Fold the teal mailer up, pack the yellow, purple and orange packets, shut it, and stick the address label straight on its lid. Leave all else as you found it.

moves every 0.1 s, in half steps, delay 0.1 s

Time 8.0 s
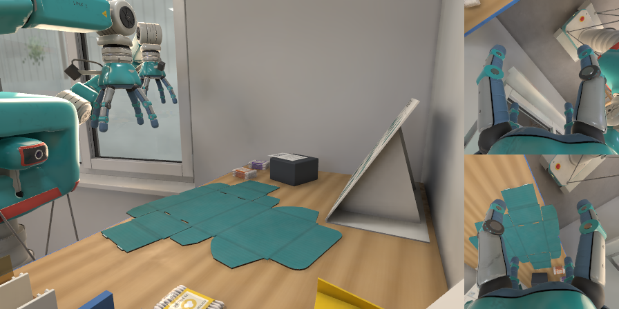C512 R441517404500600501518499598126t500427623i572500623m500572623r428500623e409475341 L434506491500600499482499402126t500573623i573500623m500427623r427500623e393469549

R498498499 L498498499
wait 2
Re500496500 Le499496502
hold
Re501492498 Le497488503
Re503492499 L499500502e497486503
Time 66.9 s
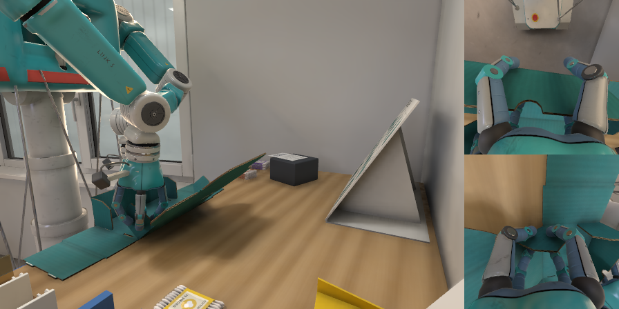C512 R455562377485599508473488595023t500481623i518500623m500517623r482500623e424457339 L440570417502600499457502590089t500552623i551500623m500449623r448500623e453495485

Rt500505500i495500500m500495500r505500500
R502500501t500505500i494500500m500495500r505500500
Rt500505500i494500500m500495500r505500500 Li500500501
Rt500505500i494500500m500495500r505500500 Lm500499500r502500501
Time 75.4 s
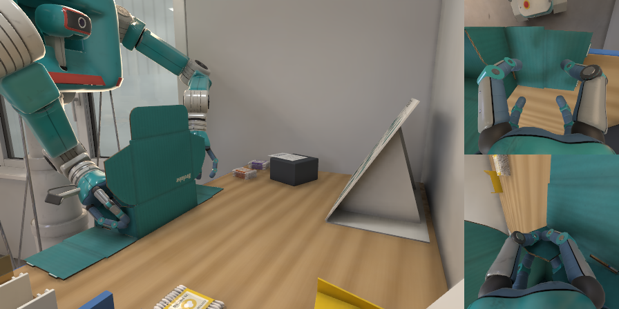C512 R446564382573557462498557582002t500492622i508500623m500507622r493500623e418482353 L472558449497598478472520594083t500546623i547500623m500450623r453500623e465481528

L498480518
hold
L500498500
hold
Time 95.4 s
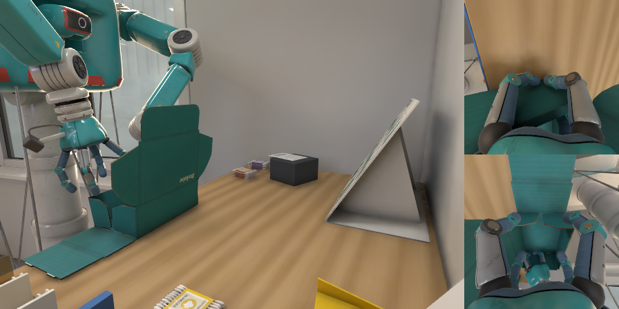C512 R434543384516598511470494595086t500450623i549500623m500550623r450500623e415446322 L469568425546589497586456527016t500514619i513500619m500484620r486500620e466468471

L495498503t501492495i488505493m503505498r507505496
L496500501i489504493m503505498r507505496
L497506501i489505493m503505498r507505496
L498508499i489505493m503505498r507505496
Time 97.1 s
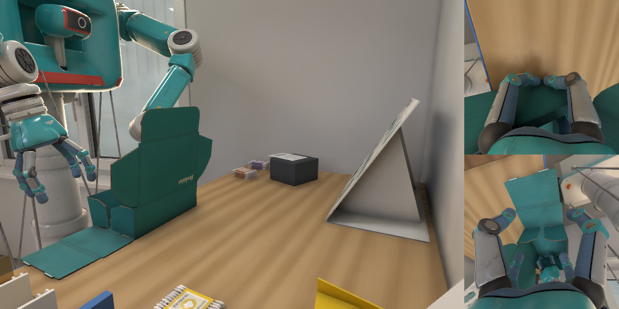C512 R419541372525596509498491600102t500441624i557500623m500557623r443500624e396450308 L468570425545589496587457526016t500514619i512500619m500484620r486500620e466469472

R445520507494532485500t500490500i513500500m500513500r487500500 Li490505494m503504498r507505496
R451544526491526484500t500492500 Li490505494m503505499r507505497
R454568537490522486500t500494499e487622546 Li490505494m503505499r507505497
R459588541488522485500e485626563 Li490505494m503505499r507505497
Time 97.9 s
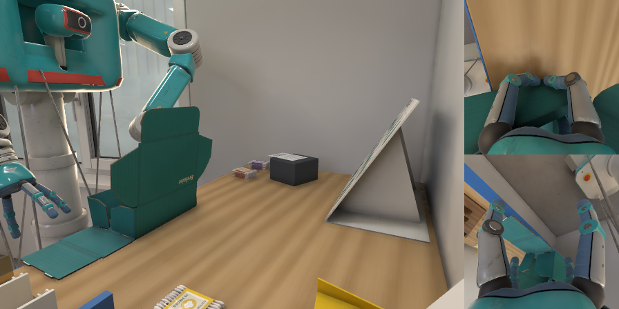C512 R400567379545588484538497592126t500427623i573500623m500573623r427500624e379492321 L468570425545589496587458526016t500514619i512500619m500484620r486500619e466469472

R482590515487512481500e464564570 Li490505494m503505499r507505497
R484592509488510479500e463558572 Li490505494m502505499r507505497
R487590506487510481500e464552575 Li490505494m502505498r507506496
R491578503490508486500r511500505e472540564 Li490505494m502505498r507506496
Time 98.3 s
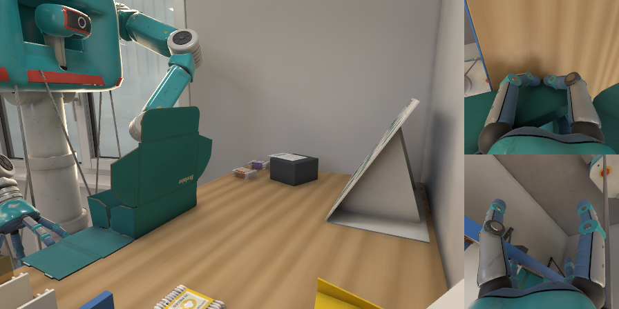C512 R396586382556578472547499588126t500427623i573500623m500573623r417500619e372507336 L468570425545589496587457526016t500514619i512500619m500484620r486500620e466468472

R491558501496504494500r525500514 Li490505494m502505498r507506496
R500528500497502497500r509500504 Li490505495m502504499r507506497
Rr502500501 Li490505495m502504499r507506497
R500500500r499500499 Li490505495m502504499r507506497
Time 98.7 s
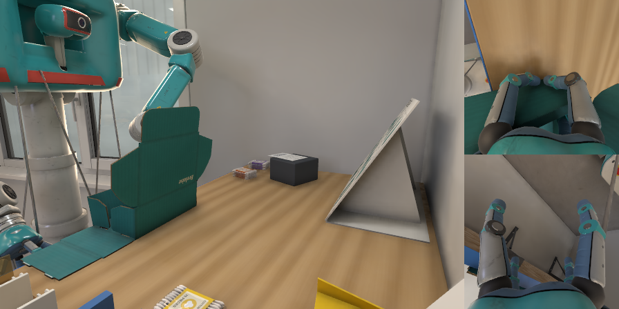C512 R395599383560572465550500587126t500427623i573500623m500573623r429500624e367513347 L468570425545589496587458526016t500514619i512500619m500484620r486500619e466469472

Li490505494m502505498r507506496
Li490505494m502505499r507506497
Rt500496498i504500498m500504498r495500498 Lt500491495i490505494m502504499r507506497
Rt500486492i515500492m500515492r484500492 Li490506495m502504499r507506497
Rt500475483i525500483m500525483r474500483 Li490506495m502504499r507506497
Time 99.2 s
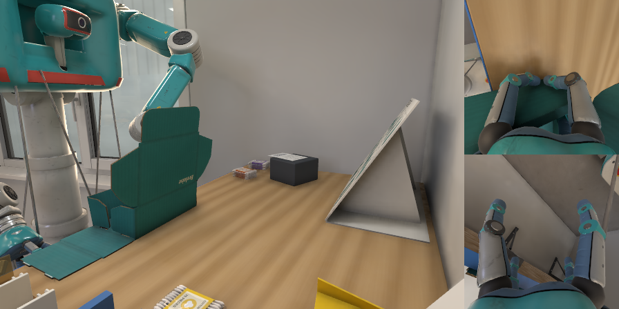C512 R395599383560572465550500587126t500426623i573500623m500573623r427500623e367513347 L468570425545589496587457526016t500514619i512500619m500484620r486500620e466469472

Rt500474479i527500479m500527479r473500479 Li490506495m502504499r507506497
Rt500482483i520500482m500519482r481500482 Li490506495m502504499r507506497
Li490506494m502504498r507506496
Rt500496496m500504495 Li490506494m502504498r507506496
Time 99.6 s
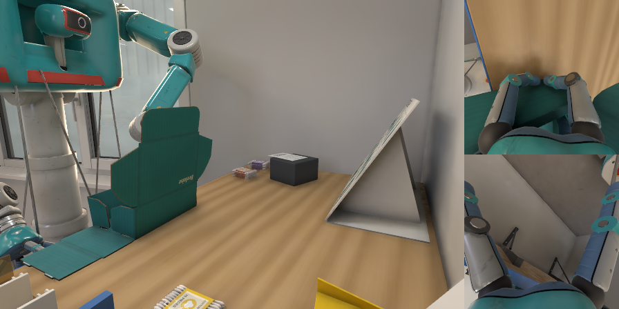C512 R395599383560572465550500587126t500399604i601500604m500601604r399500603e367513347 L468570425545589496587457526016t500514619i512500619m500484620r486500620e466469472

Li490506495m502504499r507506497
Li491506495m502504499r507506497
R503498499t500498497 Li491506495m502504499r507506497
R508498494 Li490506495m502504499r507506497
R516496489 Li490506495m502504499r507506497
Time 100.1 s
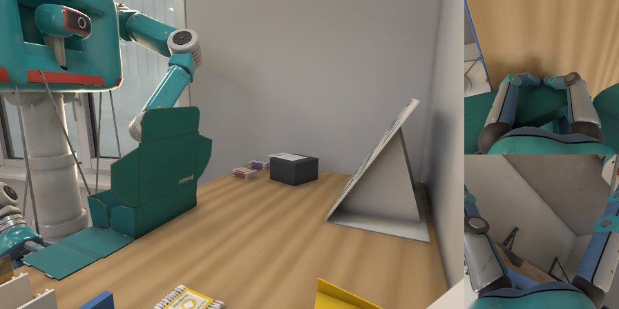C512 R395599383560572465550500587126t500396600i604500600m500603602r398500602e367513347 L468570425545589496587457526016t500514619i512500619m500484620r486500620e466469472

R527494484 Li490506495m502504499r507506497
R530486485 Li490506495m502504499r507506497
R526470492 Li490506495m502504499r507506497
R523454499503500499500 Li490506495m502504499r507506497
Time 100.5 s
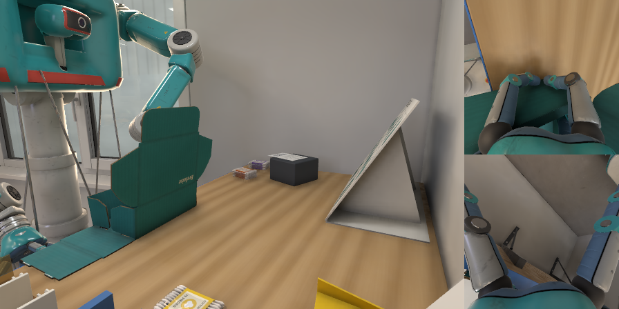C512 R400598380560572465550500587126t500396601i604500600m500603602r398500602e370511344 L468570425545589496587457526016t500514619i512500619m500484620r486500620e466469472

R521446505504498499500e522480472 Li490506495m502504499r507506497
R522444510509496499500t500499499i499500501m500501499r498500497e525478470 Li490506494m502504498r507506496
R518446515511494499500t500502502i494500506m500496504r502500502e520478471 Li490506494m502504498r507506496
R515448518513492500500t500505506i490500510m500492508r506500506e518478472 Lt500493496i490506494m502504499r507506497
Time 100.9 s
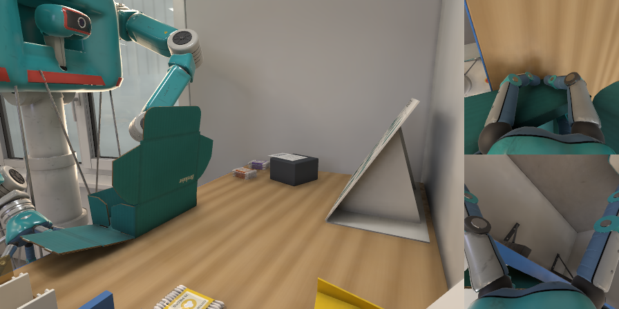C512 R404588381561573469549497587126t500396600i604500601m500603602r400500604e374507338 L468570425545589496587457526016t500514620i512500619m500484619r487500620e466469472

R513450519513490500500t500509509i485500513m500485513r512500510e518476472 Li490506494m502504499r507506497
R511452516513488500500t500506506i491500508m500489509r508500506 Li490506494m502504500r507506497
R508456509509484503500t500507506i488500507m500487509r511500507 Lt500492495i490506494m502504500r507506497
R504460501506482506500t500505504i493500503r506500503 Li490506494m502504500r507506497
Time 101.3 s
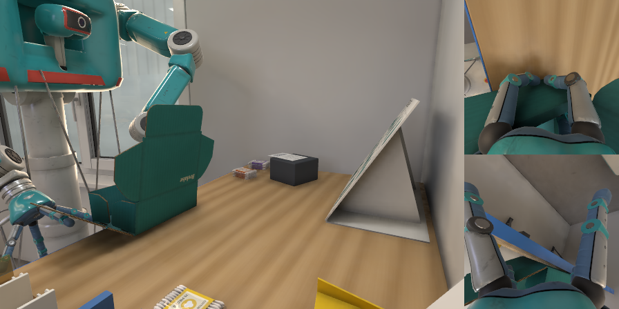C512 R407577385562576480543488590126t500404608i588500616m500591613r412500615e377502332 L468570426545589496586457526017t500514620i512500619m500484619r487500620e466469472

R503462499503480509500t500511506i485500506m500484508r514500506 Li490506495m502504500r507506497
R501464496501478511500t500511505i490500502m500487505r510500504 Lt500491495i490506495m502504500r507506497
R500468494500478513500t500518508i480500503m500478506r520500505 Li490506494m502503499r507506496
R500470494500478513500t500516507i487500501m500483504 Li490506494m502503499r507506496
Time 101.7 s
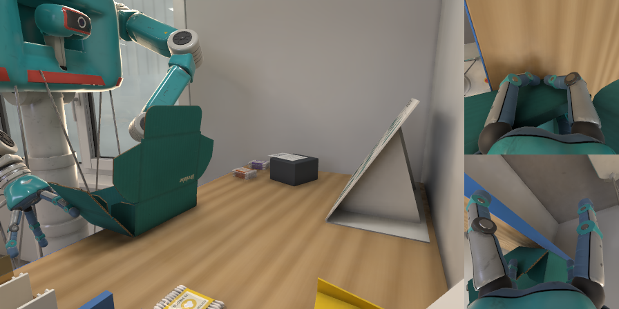C512 R408570385559580491530488595126t500415615i572500624m500576621r426500622e381495325 L468570425545589496586457526016t500514620i513500619m500484619r487500620e466469472

R500470494498476512500t500507504i499500500m500496501r503500500e532456475 Li490506494m502503499r507506496
R501468492498474512500t500499501i512500497m500510498r489500497e535450476 Li490506495m502503500r507506497
R504470489498470512500t500495499i516500496m500515496r484500496 Li490506495m502503500r507506497
R507470485496466513500t500500502i507500499m500507499r490500499 Li490506495m502503500r507506497
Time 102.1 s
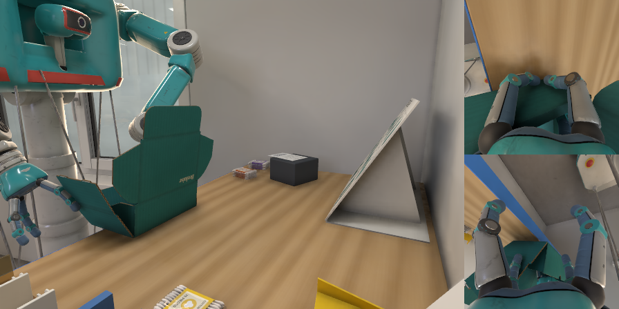C512 R408563384553585501514491599126t500427621i566500624m500566624r435500624e388485319 L468570425546589496586457526016t500514620i512500619m500484619r487500619e466469472

R508470482496466513500t500502502r495500499 Lt500491494i490506494m502503499r507506496
R512472483496466513500t500507502i496500502m500495502r502500501 Li490506494m502503499r507506496
R514474484497466514500t500511503i487500504m500487504r512500503 Li490506494m502503500r507506497
R515476486497466514500t500515503i480500505m500479505r519500504 Lt500492495i490506494m502503500r507506497
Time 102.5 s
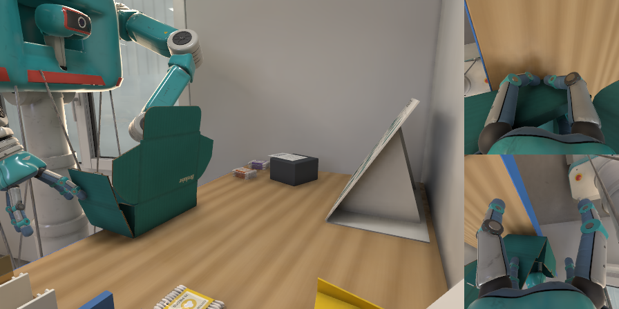C512 R409558381543590510490494599126t500427623i573500623m500573623r428500623e395471314 L468570425546589496586457526016t500514619i512500619m500484619r486500619e466469472

R516478489498470512500t500519503i472500504m500472504r527500504 Lt500491495i490506494m502503500r507506497
R520480492501474511500t500512501i481500502m500481502r518500502 Li490506495m502503500r507506497
R522482492501476511500t500511500i482500500m500483500r517500500e539440511 Li490506495m502503500r507506497
R526482492501476509500t500505499i493500498m500493498r506500498e541438516 Li490506495m502503500r507506497
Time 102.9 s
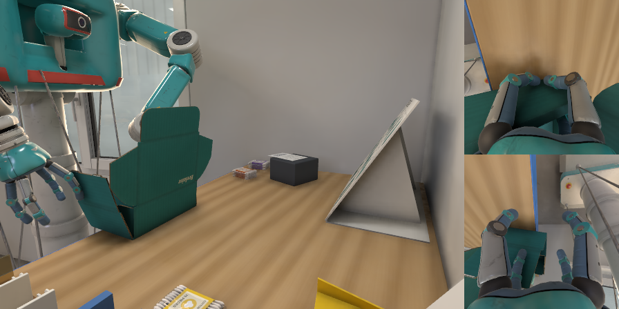C512 R413553378531593518468493595087t500447626i547500628m500547628r453500628e402457313 L468570425546589496586457526016t500514619i512500619m500485619r486500620e466469472

R530482493503476509500t500509498i489500497m500489497r510500497e539436517 Lt500490494i490506494m502503499r507506496
R532484492503480509500t500509497i488500494m500488494r510500494 Li490506494m502503499r507506496
R534484492503492509500t500503498i498500497m500498497r501500497 Li490506494m502503499r507506496
R538484494504500508500t500497499i509500499m500509499r490500499 Li490506495m502503500r507506497
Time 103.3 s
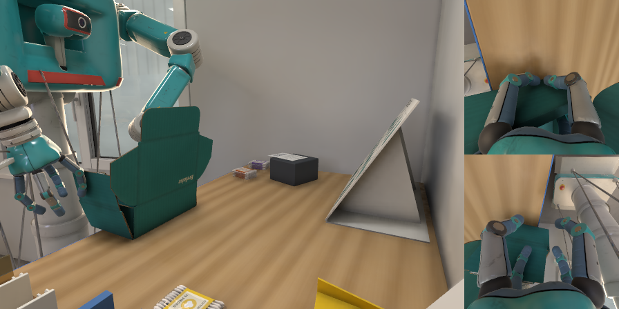C512 R419550377521595524453488588063t500457624i534500625m500534624r467500625e410445317 L468570425546589496586457526016t500514619i512500619m500484619r486500619e466469472

R542486493502502507500t500494499i516500500m500516500r484500500 Li490506494m502503500r507506497
R540488492503502505500t500499500i509500500m500509500r489500500 Li490506494m502503500r507506497
R533490496503502503500t500499500i506500500m500506500r490500500 Li490506495m502503500r507506497
R522494497501502503500i502500500m500502500r492500499 Li490506495m502503500r507506497
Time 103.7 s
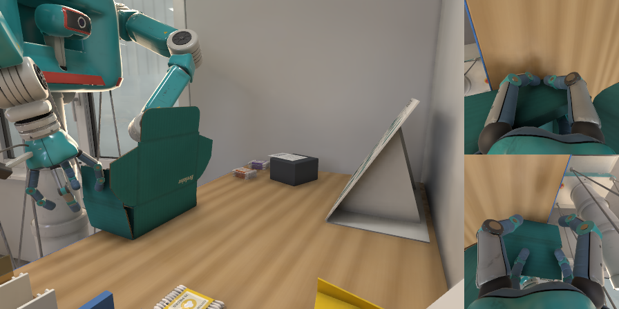C512 R427548376517595526454484587076t500454623i544500623m500544623r458500623e415436321 L468570425546589496586457526016t500514619i512500619m500484619r486500619e466469472

Li490506495m502503500r507506497
Li490506494m502503499r507506496
Li490506494m502503499r507506496
Li490506494m502503499r507506496
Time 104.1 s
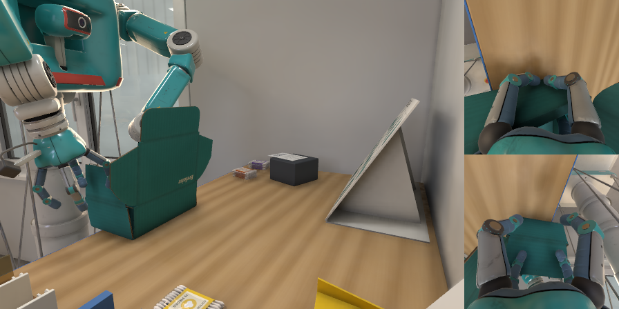C512 R430547375516595527455483588078t500454623i545500623m500545623r452500623e416434323 L468570425546589496586457526016t500514619i512500619m500485619r486500620e466469472

R501496503500502500500t500501500i498500500m500498500r501500501 Li490506495m502503500r507506497
R508494507497506501500t500506499i492500499m500492499r509500500 Li490506495m502503500r507506497
R516492514492514504500t500510499i486500498m500486498r515500499 Li490506495m502503500r507506497
R527492522487522506500t500515498i479500496m500479496r522500497 Li490506494m502503499r508506496
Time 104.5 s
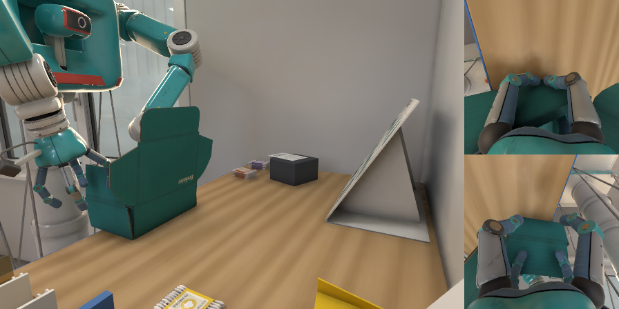C512 R430547376516595526457483589074t500456623i543500623m500543623r454500623e417434324 L468570425546589496586457526016t500514619i512500619m500485619r486500619e466469472

R530494529485524508500t500498501i504500501m500504501r499500501 Li490506494m502503499r508506496
R533500532483520507500t500494501r491500502 Li490506494m502503499r508506496
R533508532479512506500t500492501i512500502m500512502r486500502e542502571 Li490506495m502503500r508506497
R532514532478504503500m500507501e533516564 Li490506495m502503500r507506497
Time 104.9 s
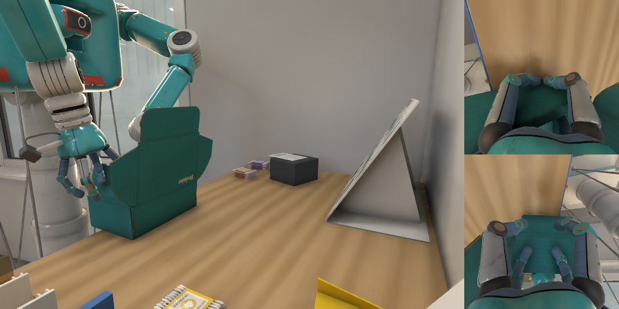C512 R436546381514598514472491596062t500461623i537500623m500536623r463500623e425432336 L468570425546589496586457526016t500514619i512500619m500484619r486500619e466469472

R527524528480502504500t500499500i501500500r498500500e527530558 Li490506495m502503500r508506497
R518536521478502503500m500506501r501500500e520546549 Li490506494m502503499r508506496
R512538515479502499500t500505500i496500500m500499501r505500500e513554538 Li490506494m502503499r508506496
R506536506483500494500e506548525 Li490506494m502503499r508506496
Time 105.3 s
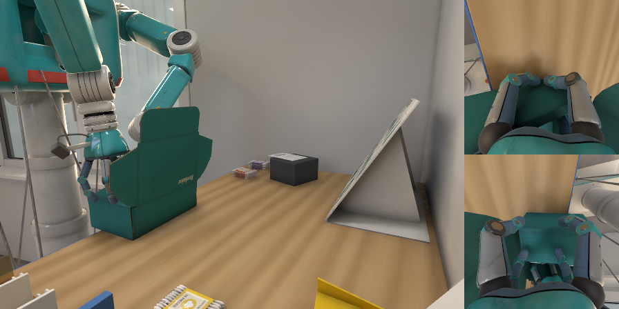C512 R442551386512599498475505597068t500458623i542500623m500540623r457500624e431437349 L468570425546589496586457526016t500514619i512500619m500485619r486500620e466469471

R502532501484500490500t500505500i495500500m500495501r505500500 Li490506494m502503499r508506496
R501528496485500489500t500505500i495500500m500495501r506500500 Li490506494m502503499r508506496
R500520494487500487500t500505500i495500500m500495500r506500500 Li490506494m502503500r508506496
R500514494489500488500t500505500i494500500m500494500r506500500e497530503 Li490506495m502503500r508506497
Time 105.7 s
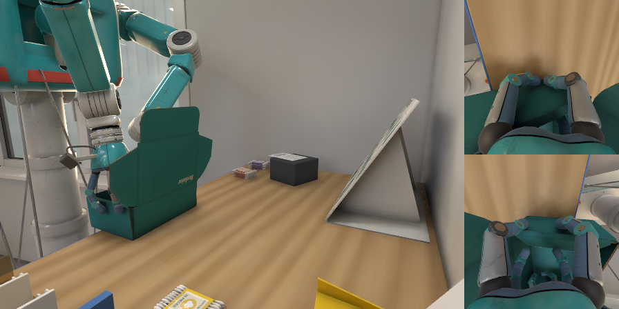C512 R443558387517598487476517595059t500464623i537500623m500536623r462500624e432445354 L468570425546589497586457526016t500514619i512500619m500485619r486500620e466469471

R500512494491500491500t500500499i493500500m500494500r508500500e496530501 Li490506495m502503500r508506497
R500510494491500491500t500498500 Li490506494m502503499r508506496
R499508491489500490500t500498500i489500500m500488500r511500500 Li490506494m502503499r508506496
R496508492491500491500i494500499m500487499r506500499e496526505 Li490506494m502503499r508507496
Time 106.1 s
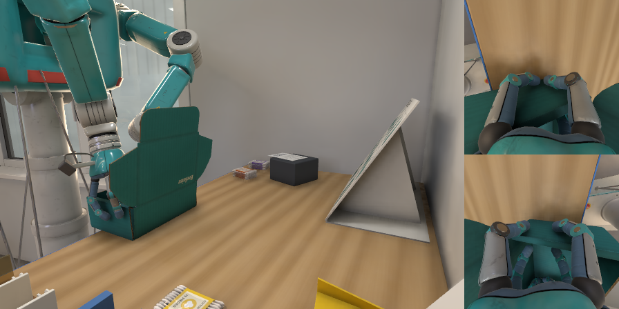C512 R443561386524595480478526594054t500466623i530500624m500533624r470500624e432451355 L468570425546589496586457526016t500514619i512500619m500485619r486500620e466469471

R498512493491500491500i494500499m500486499r507500499e491532495 Li490506494m502503499r508506496
R500520494492500493500i499500500m500498499r506500500e487542489 Li490506494m502503499r508506496
R503530492493500496500t500504499i494500498m500493497r506500498e484546490 Li490506494m502503499r508506496
R507534492494500500500t500509497i488500495m500488494r511500495 Li490506494m502503500r508506496
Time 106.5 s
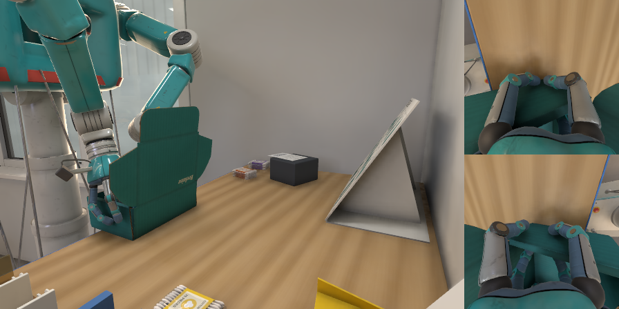C512 R443563385530592474480533592046t500466623i523500623m500524624r478500623e430457354 L468570425546589496586457526016t500514619i512500619m500485619r486500620e466469471

R511530491t500510497i487500494m500486494r511500494 Li491506495m502503500r508506496
R515518486t500511497i484500493m500482493r515500493 Li490506495m502503500r508506496
R516512484497502501500t500504499i488500495m500488495r510500495 Li490506494m502503499r508507496
R512506489492504504500t500503499i486500494m500487494r512500494 Lt500491495i490506495m502503500r508507496
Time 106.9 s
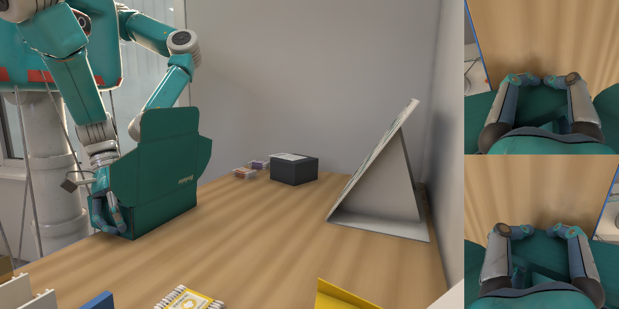C512 R445569383530591472479535591030t500476620i519500621m500519621r484500620e429462355 L468570425546589496586457526016t500514619i512500619m500485619r486500620e466469471

R505504497487504506500t500502499i487500494 Lt500492495i490506494m502503499r507507496
R503504497487502506500 Li490506494m502503499r507507496
R503502499490502505500t500503499i485500494m500491497r510500496 Lt500491495i490506494m502503499r507507496
Rt500504500i485500494m500491497r510500496 Li491506494m502503499r507507496
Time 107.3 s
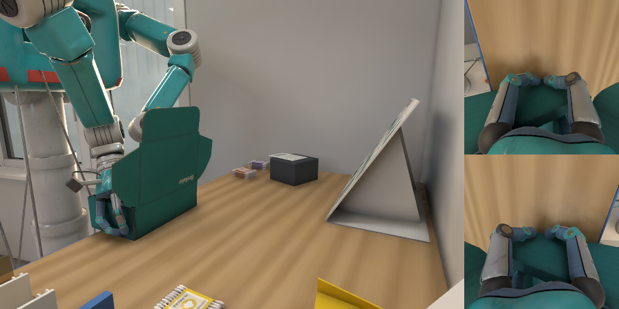C512 R446570382526590465480541589019t500480619i516500620m500511618r489500618e429463358 L468570425546589497586457526016t500514619i512500619m500485619r487500619e466469471

R503502497 Li491506495m502503500r507507497
Ri484500493r510500495 Li491506495m502503500r507507497
Rm500491496 Li490506495m502503500r507507497
Li490506494m502503499r507507496
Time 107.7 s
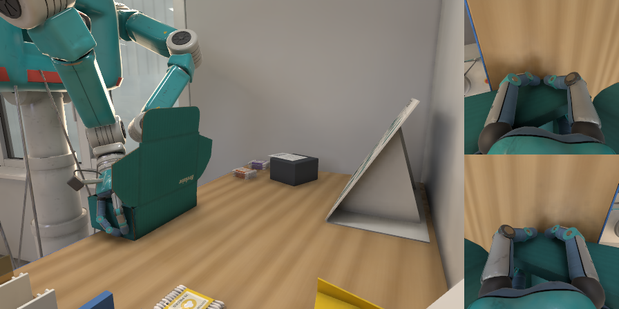C512 R446570383526590464479542588017t500481620i516500621m500511618r490500619e429463359 L468570425546589497586457526016t500514620i513500619m500485620r487500620e466469471

Li490506494m502503499r507507496
Li490506494m502503499r507507496
Ri484500492 Li491506494m502503499r507507496
R503500497 L497504501i491506495m502503500r507507497
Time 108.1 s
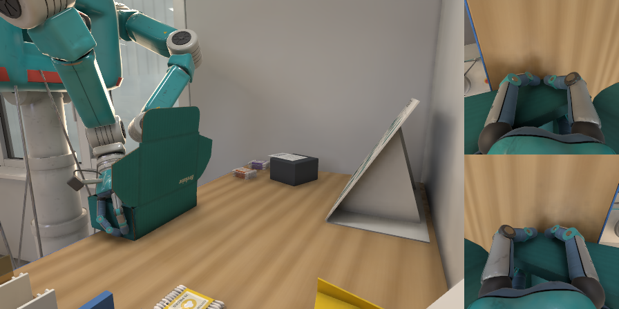C512 R446570383526590464479542588017t500481620i515500621m500511618r490500619e429463359 L468570425546589497586457526016t500514620i512500619m500485619r487500619e466469471

R501494496 L498498499500502500500i491506495m502503499r507507496
R502492494 L501494496499500502500i491506495m502503499r507507496
R508492488498504499500t500503498m500490495 L507492492497502501500t500491494i490506495m502503499r507507496
R515494480501502498500r511500494 L516494482496502501500i490506495m502503499r507506496
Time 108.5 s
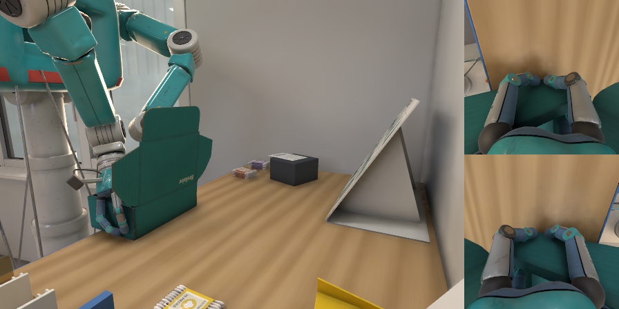C512 R446569382526590464479542588017t500481620i516500621m500511619r490500619e430463358 L468569425545589497587458527016t500514619i513500619m500484620r486500619e466468471

R526496467501502496500e489504465 L527496469494502498500t500491494i491506495m502504499r508506496
R535498457499502496500t500502499e486506460 L535496457i491506495m502504499r508506497
R542498449499502496500i484501491r511501494 L542496449497502497500i491506495m502504499r508506497
R545498448499500496500i484501492r511501494 L545496448495502496500i491506495m502504498r508506496
